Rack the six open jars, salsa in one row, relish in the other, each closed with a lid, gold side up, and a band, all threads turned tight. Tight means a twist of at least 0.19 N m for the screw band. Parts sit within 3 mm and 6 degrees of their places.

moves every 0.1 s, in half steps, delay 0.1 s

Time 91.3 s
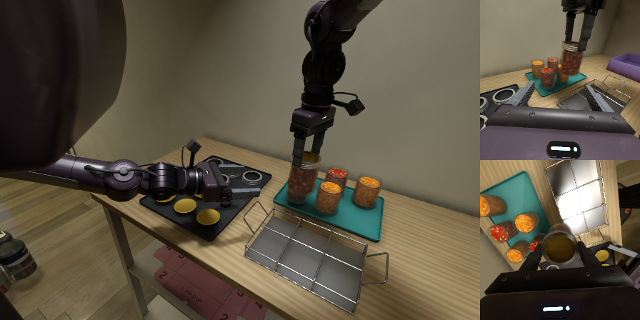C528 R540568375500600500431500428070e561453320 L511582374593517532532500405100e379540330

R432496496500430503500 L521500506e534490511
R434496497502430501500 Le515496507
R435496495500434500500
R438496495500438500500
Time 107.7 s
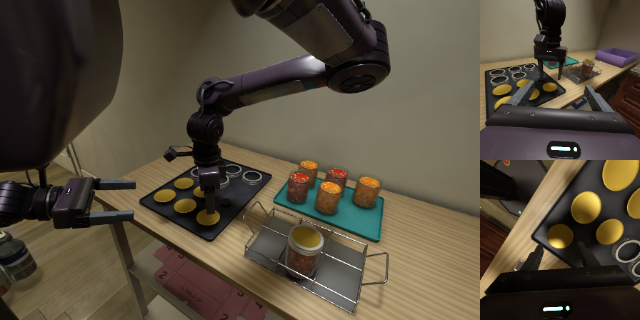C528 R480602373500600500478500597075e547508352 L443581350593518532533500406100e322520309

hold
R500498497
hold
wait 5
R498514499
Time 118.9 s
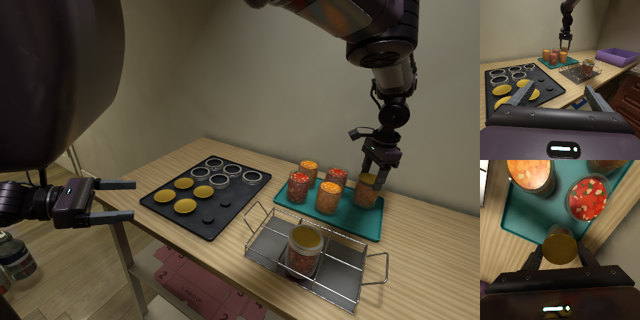C528 R602598396500600499499501600066e553497350 L443581351593518532533500406100e322520309

hold
hold
R496498495500500500511
hold
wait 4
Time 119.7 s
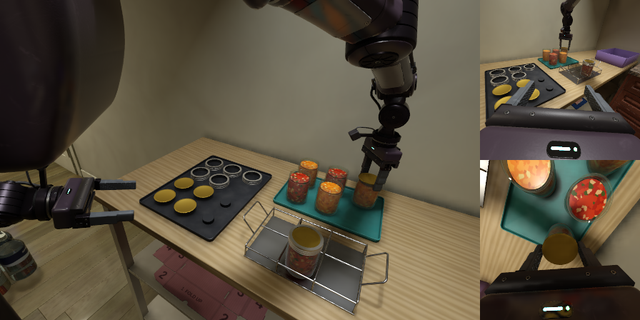C528 R602598396500600499499501600076e552497350 L443581350593518532533500406100e322520309

R495496496500490500500
R495496496500472500500
R497496498502446501500
R497496498502418501500
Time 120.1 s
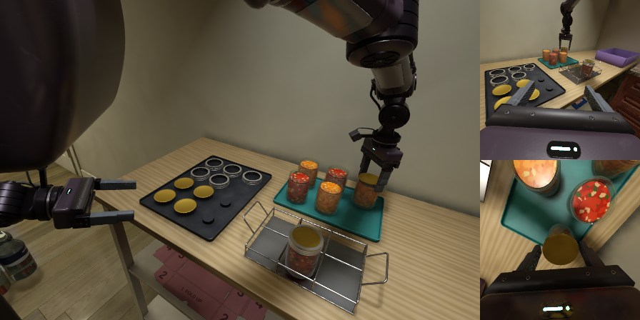C528 R602598396500600499489501599077e553497350 L443581350593518532533500406100e322520309

R498496496501400498500
R498496496501392498500
R498498496500392500500
R498498496500394500500
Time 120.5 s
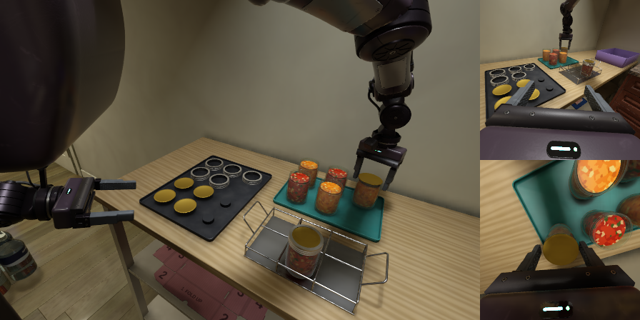C528 R602598396500600500426500567077e554494349 L443581351593518532533500406100e322520309

R496498499500408500500
R497496498500434500500
R498496496502462501500
R496498495502484501500
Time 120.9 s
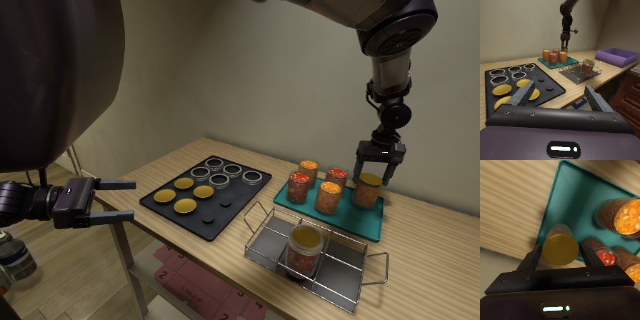C528 R602598396500600500400500506077e555492349 L443581351593518532533500406100e322520309

R498498496
hold
hold
R497496498500502500474
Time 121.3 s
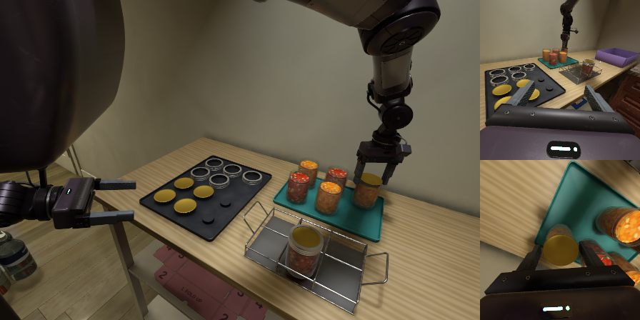C528 R602598396500600500400500499077e555492349 L443581350593518532533500406100e322520309

hold
hold
hold
hold
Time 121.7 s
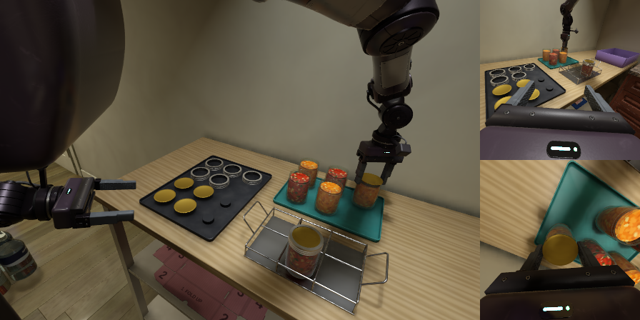C528 R602598396500600500400500500066e555492349 L443581351593518532533500406100e322520309

hold
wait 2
R498498496501500498523
hold
R498498496500500500500
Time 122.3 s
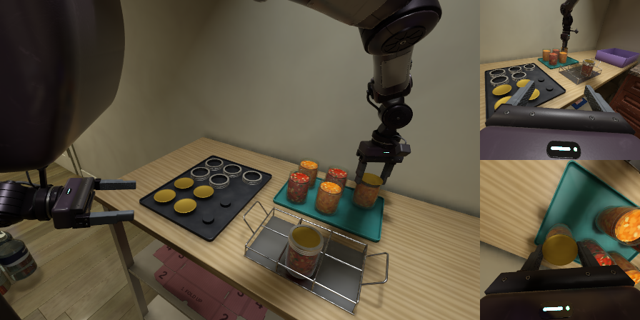C528 R602598396500600500400500500066e555491348 L443581350593518532533500406100e322520309

hold
hold
hold
R497486498
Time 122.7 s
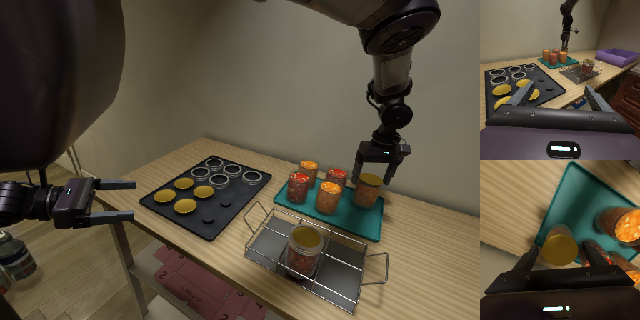C528 R602598396500600500400500500089e555492348 L443581351593518532533500406100e322520309

R498470496
R494444498
R488418499500498500500
R458422508500494500500
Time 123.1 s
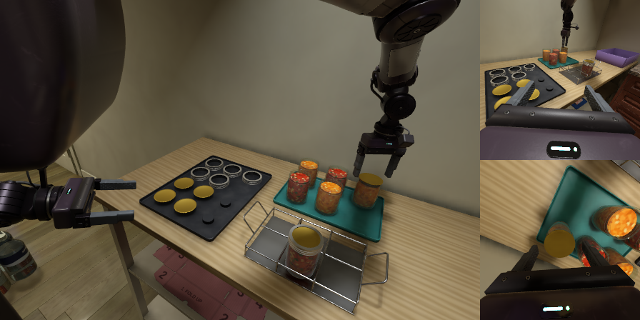C528 R602589396500600500400500499089e557487345 L443581351593518532533500406100e322520309

R416456524500490500500
R385490538500486500500
R376510543500486500500
R374518542499486502500
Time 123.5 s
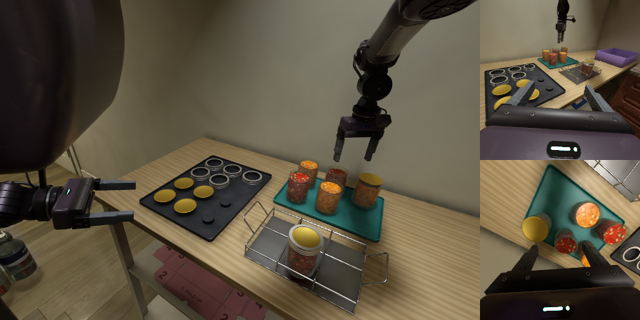C528 R583582403501600500400501491089e561480339 L443581350593518532533500406100e322520309

R375520540499486502500
R379518538500486500500
R379518538500486500500
R377518539500486500500
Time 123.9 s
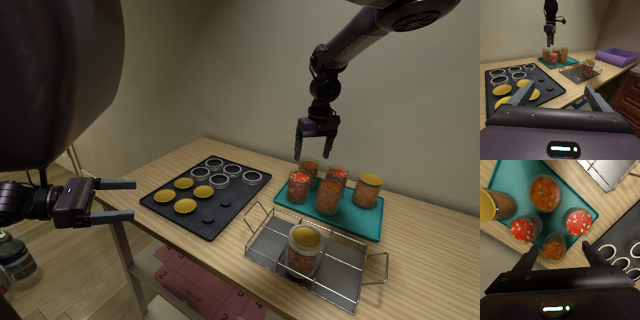C528 R556587413500600500402500480089e558484345 L443581351593518532533500406100e322520309

R375518540500486500500e461522561
R377522541500486500500e453522565
R380528541502486501500e445532564
R397544532500486500500
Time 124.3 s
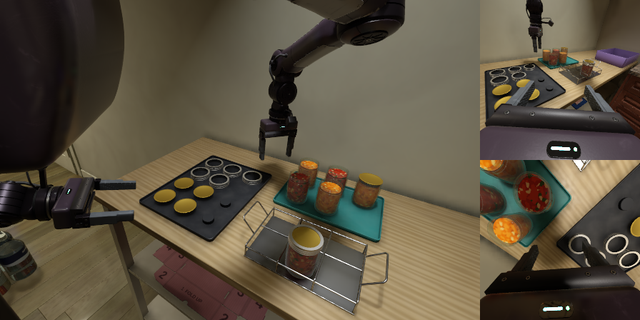C528 R528592423500600500405500469089e550489358 L443581350593518532533500406100e322520309

R422558523500486500500
R452560513502488501500
R479548504502492501500
R494528498
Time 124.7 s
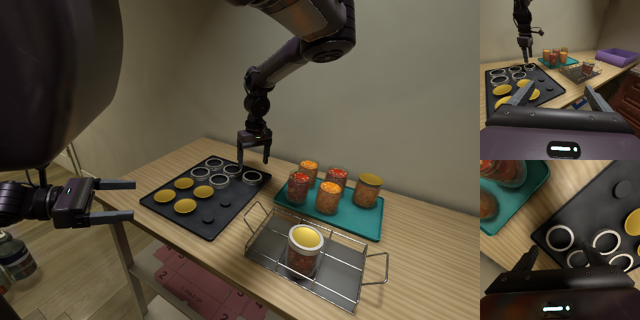C528 R514604428500600500408500460089e538497368 L443581351593518532533500406100e322520309

R500510497501498498500
R500500497
hold
hold
hold
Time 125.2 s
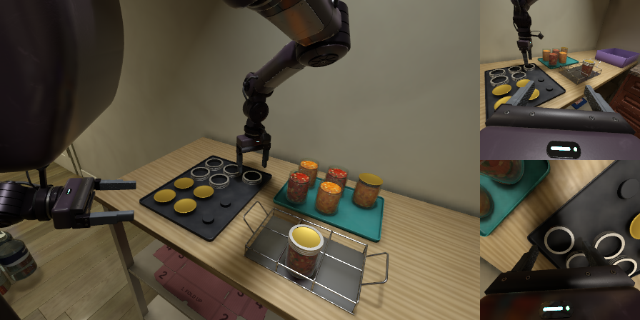C528 R513607428501600500409501459089e536499369 L443581350593518532533500406100e322520309

hold
R501498498
hold
R500498497
R500498497
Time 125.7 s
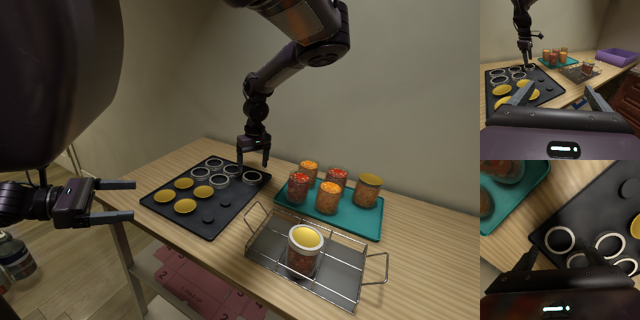C528 R514607428501600500409501459089e536499369 L443581350593518532533500406100e322520309

hold
R500502497
R500518497
R500536497
R498542499
R498538499
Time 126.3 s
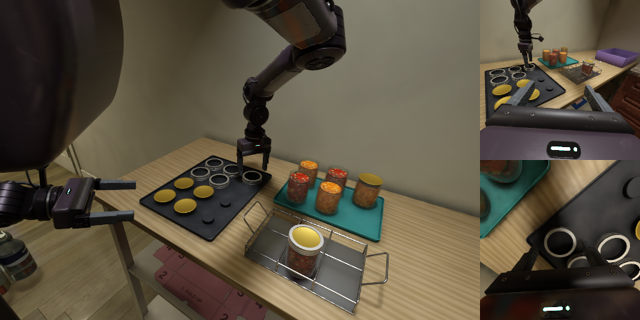C528 R514611428501600500409500459089e534501369 L443581350593518532533500406100e322520309

R498522496
R498504496502500501500
hold
hold
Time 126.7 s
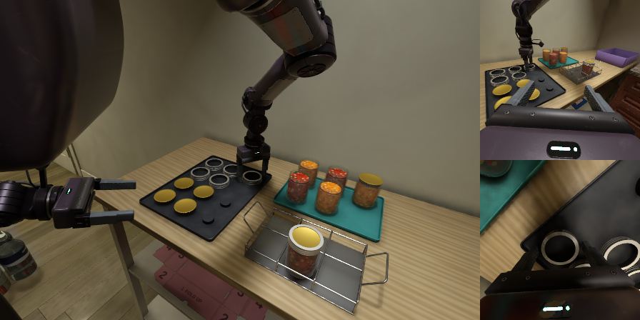C528 R514617428500600500409500459089e532504370 L443581351593518532533500406100e322520309

R500498497500500500476
hold
R498498499
hold
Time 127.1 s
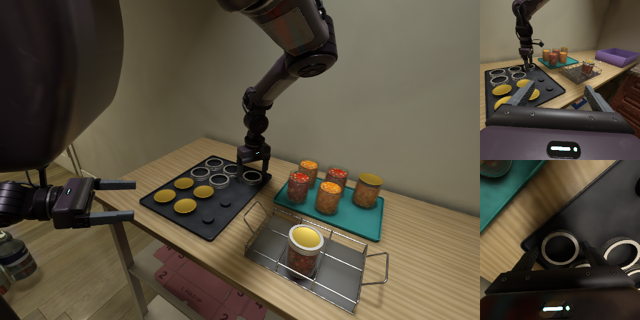C528 R514617428500600500409500459089e532504370 L443581350593518532533500406100e322520309

hold
hold
hold
hold
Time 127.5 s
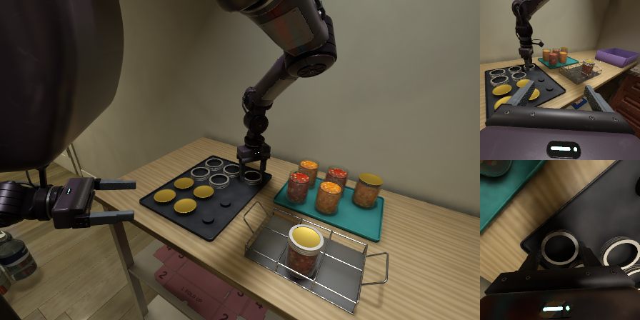C528 R514617428500600500409500459070e532504370 L443581350593518532533500406100e322520309

R500488497500500500492
R500472497
R500452497
R504430495
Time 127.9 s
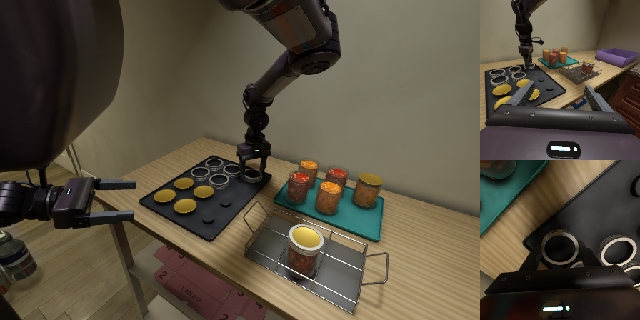C528 R514613428500600500409500459070e533503370 L443581351593518532533500406100e322520309

R520412490500498500500
R542400482500494500500
R570412471500492500500
R595440462498492499500
